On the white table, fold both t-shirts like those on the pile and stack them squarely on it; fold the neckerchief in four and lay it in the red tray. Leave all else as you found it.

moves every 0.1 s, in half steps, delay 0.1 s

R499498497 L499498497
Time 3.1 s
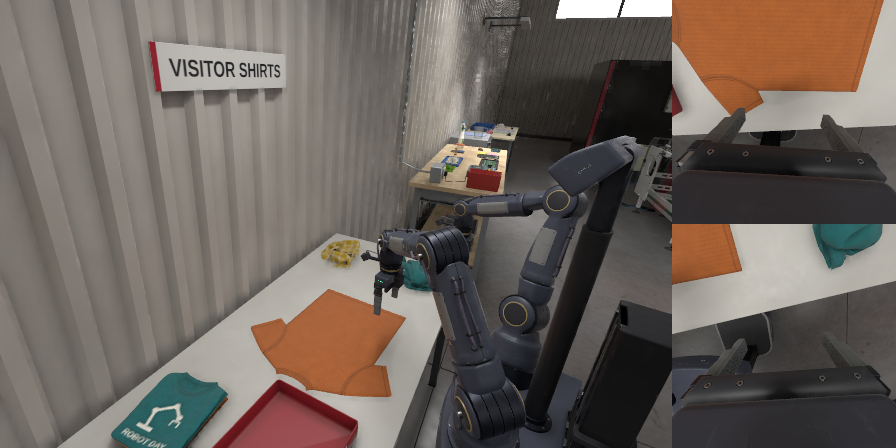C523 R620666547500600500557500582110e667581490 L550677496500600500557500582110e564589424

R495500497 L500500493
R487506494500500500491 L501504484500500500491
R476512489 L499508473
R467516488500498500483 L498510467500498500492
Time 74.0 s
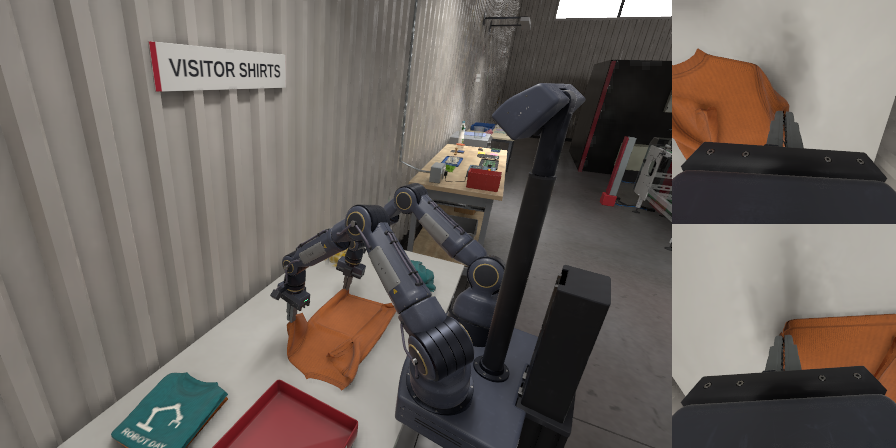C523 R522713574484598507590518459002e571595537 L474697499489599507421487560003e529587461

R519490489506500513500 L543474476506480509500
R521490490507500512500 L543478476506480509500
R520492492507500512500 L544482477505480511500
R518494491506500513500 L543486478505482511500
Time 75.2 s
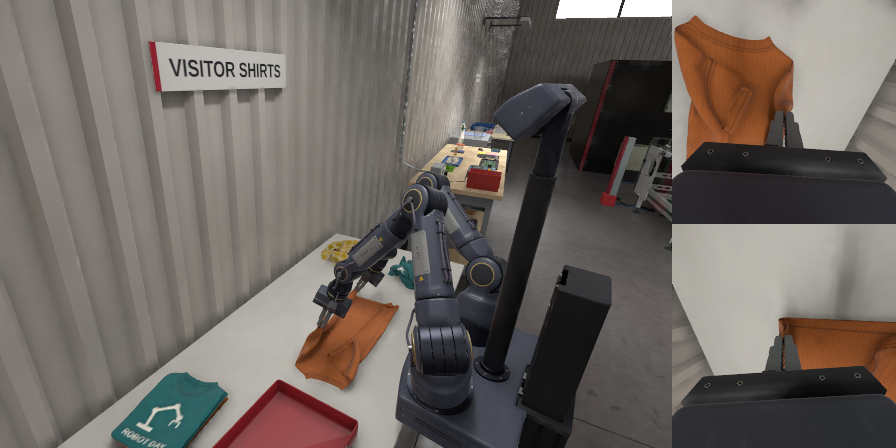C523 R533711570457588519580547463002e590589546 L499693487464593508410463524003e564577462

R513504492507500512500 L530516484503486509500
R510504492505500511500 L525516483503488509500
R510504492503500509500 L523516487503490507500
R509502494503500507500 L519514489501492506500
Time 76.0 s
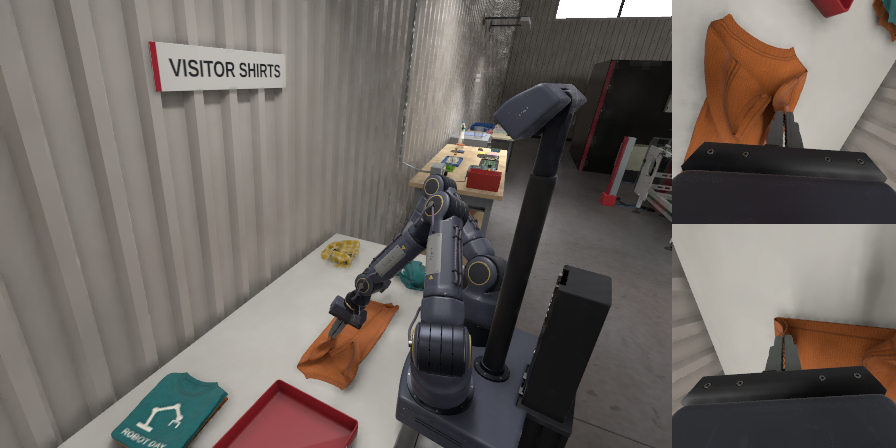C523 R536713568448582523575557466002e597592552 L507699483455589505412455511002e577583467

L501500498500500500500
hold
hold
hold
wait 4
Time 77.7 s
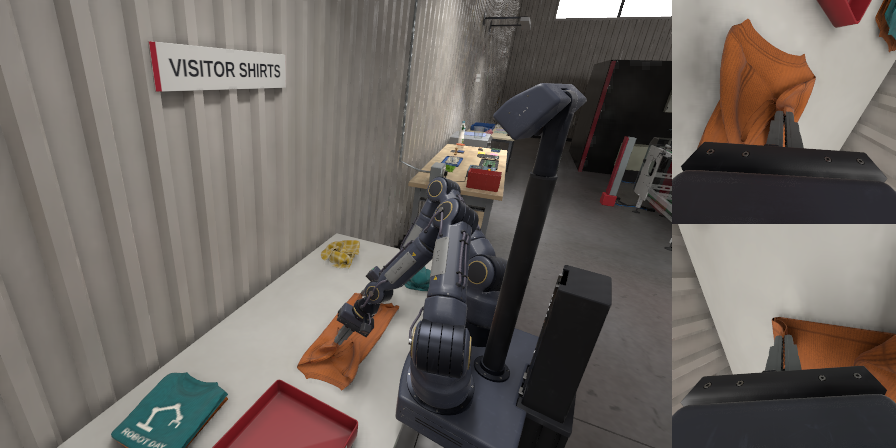C523 R538714567440576527569565468002e603598558 L513704480448586503415448507002e588591471

R506504494505498511500 L517520489503496507500
R508504496503500509500 L516520491502496508500
R508506496503500509500 L516520491500496507500
R506506494504500508500 L516520491500496507500
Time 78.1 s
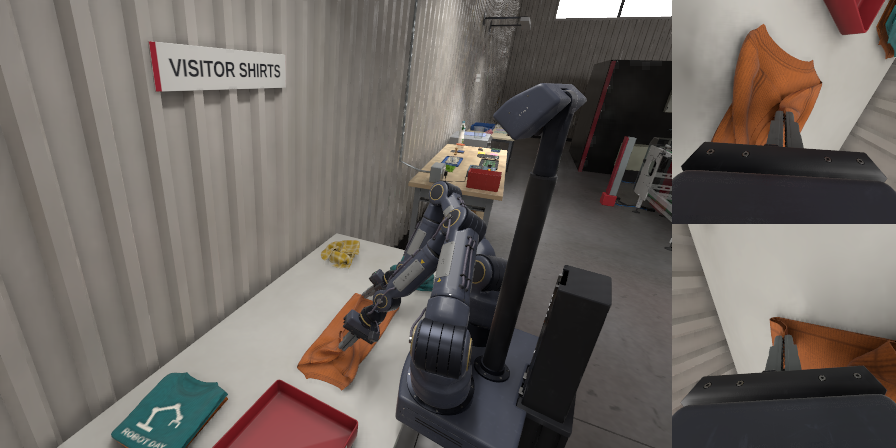C523 R540715566435571529564571471002e606602561 L516709479444583502417444504002e596598472

R506508494504500508500 L516522491500496507500
R506506494504500508500 L516520491501496506500
R505506496503500507500 L513518492501496506500
R503504495501500506500 L509514494
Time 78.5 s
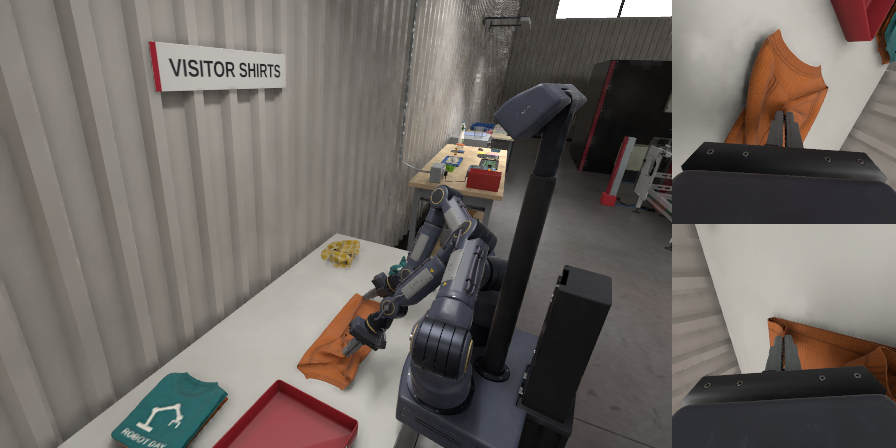C523 R541718566431566531560575473002e608607563 L519714477440580501420440501002e604606473

R502502497502500504500 L506510494501498503500
hold
L502502497
hold
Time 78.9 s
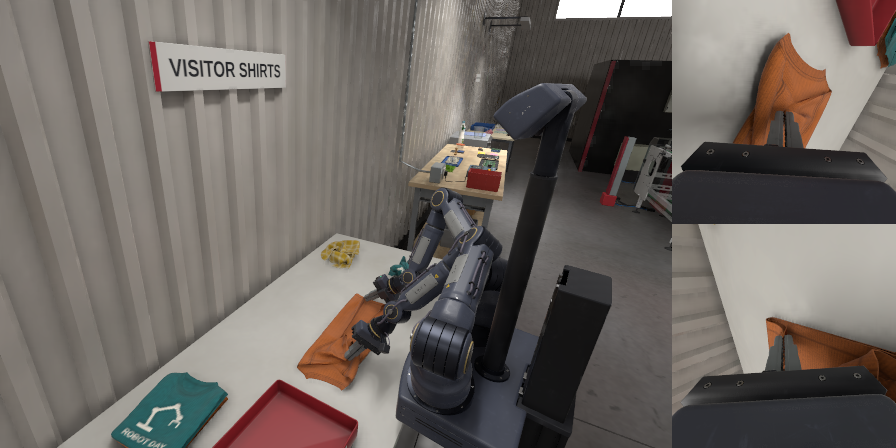C523 R541718566430564531559576474002e609609564 L520715477439579500421439500002e606609473

hold
R501498498496500492510 L502498497500502493505
R501498498492500483508 L502498497499504487508
R499498497490500479500 L502498497499506483500
R502498497490500479506 L504498498499506483506
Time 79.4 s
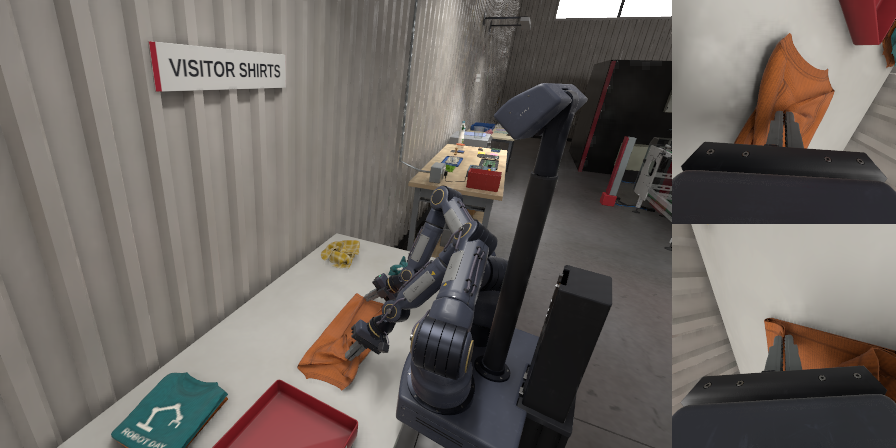C523 R541718566435571529565571471012e605603561 L521715477444583501418444502010e596601474

R505496496491500477500 L507498497499504483500
R505498496491500477511 L508498496499504483505
R505498496492500480500 L508498496499504483500
R506498494490500479505 L509496497499504483506
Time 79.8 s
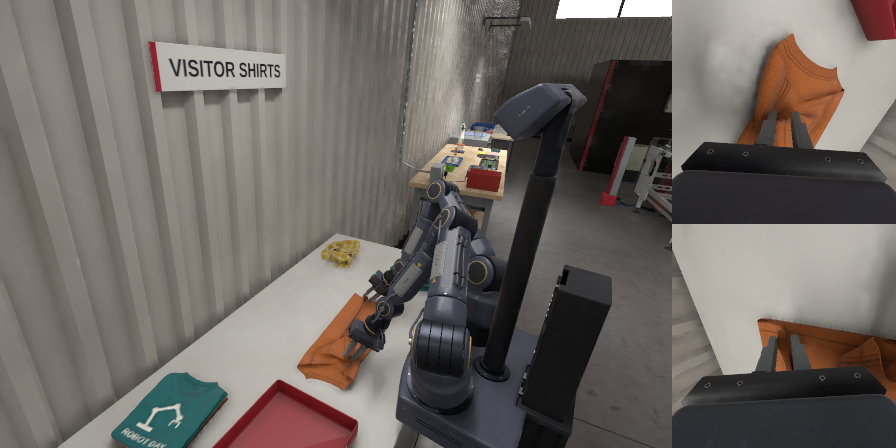C523 R542718565448582523575557466021e599596555 L522715477455589502411455505020e582592473

R506498494491500477500 L511496498499506483500
R509498494491500477500 L511496495499506483500
R513498492490500479500 L513498494499506483500
R519500489490502479500 L519498496498506482500
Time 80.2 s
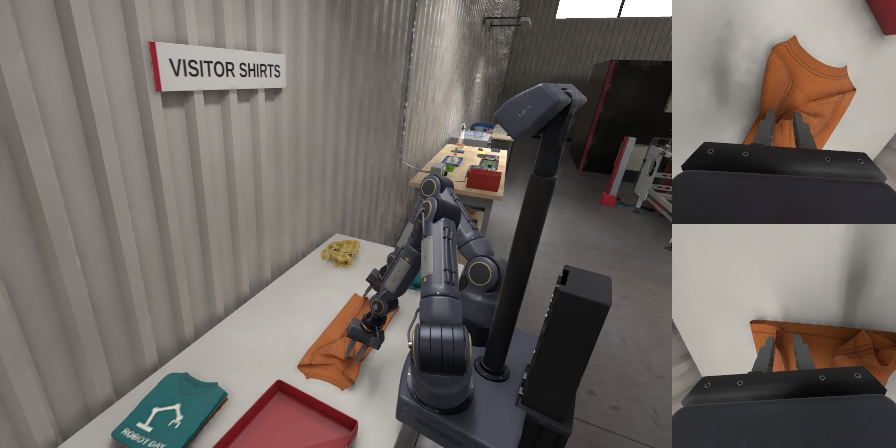C523 R544718564461591517583542463026e591590548 L524714476466594503406466509026e570585470

R526500486493502478500 L522496496498508482500
R528502483493500478500 L524496497498508482504
R526502486490500479500 L522496496498508482500
R520500492490498479500 L519496501498508482500
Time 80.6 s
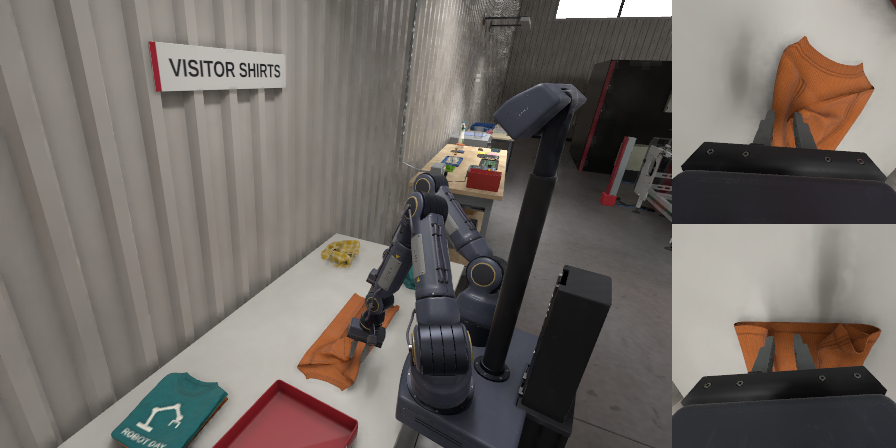C523 R549719562476597511588526460026e584588542 L529714476480598503403479515026e561581466

R512496496494494484500 L514494504497508486500
R506494499498492489500 L511492505498510492500
R503488502498490492500 L509486504499512494500
R503482502498488492500 L507482504499512494500
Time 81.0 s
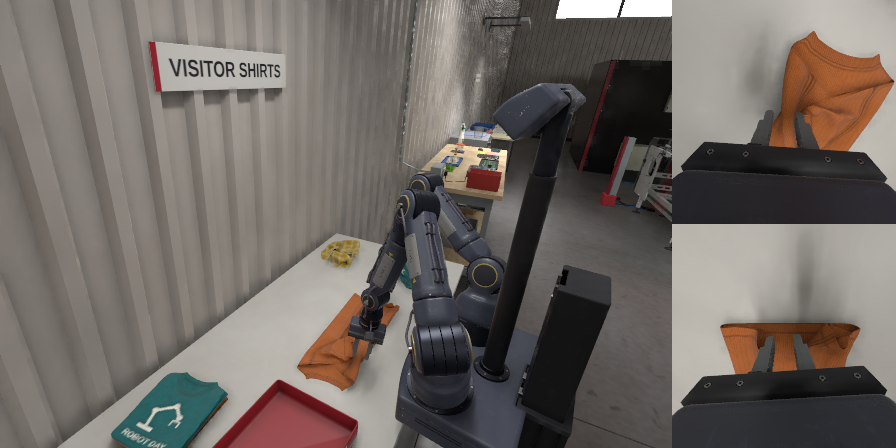C523 R551718561486599506592515463026e581587538 L531713477488599502403488522030e558579464

R502474504498488492500 L507478507497512493500
R502470501497490493500 L507474507497512493500
R501466503497490493500 L508470506499512494500
R499460504498490492500 L508466506500510493500
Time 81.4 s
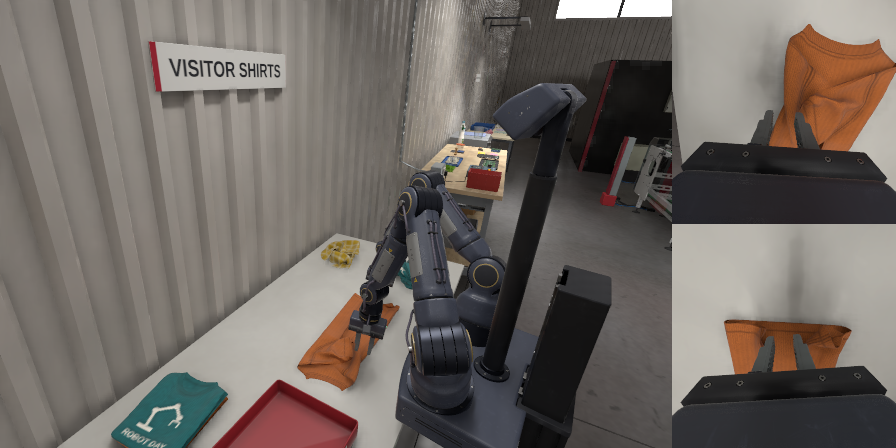C523 R552713562491600503595509471026e582584536 L533708479493600501405493531030e559575460

R498456503498488492500 L507464504497510493500
R498454503498488492504 L506462506497512493500
R497450505497490493500 L506460506499512494500e498478470
R497450505497490493500 L506460506499510494500
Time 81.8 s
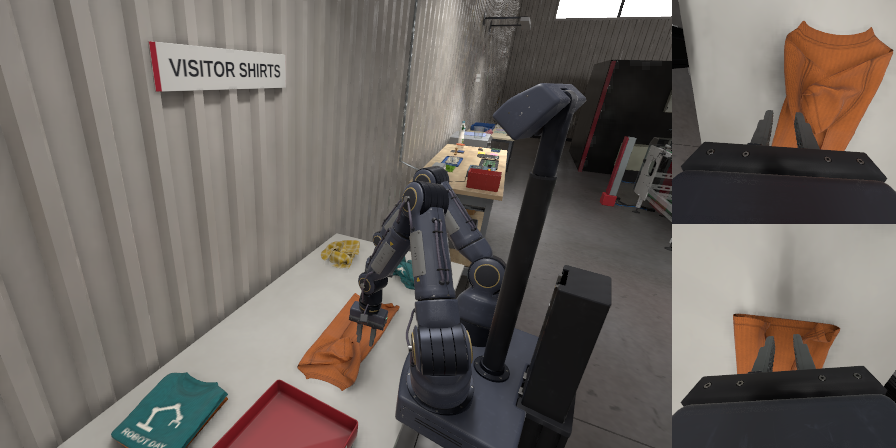C523 R551704564497600501598503479028e584579532 L534700480498600500408498539030e560570454

R496468502 L503474502
R498486499
L501500498500502500500
hold
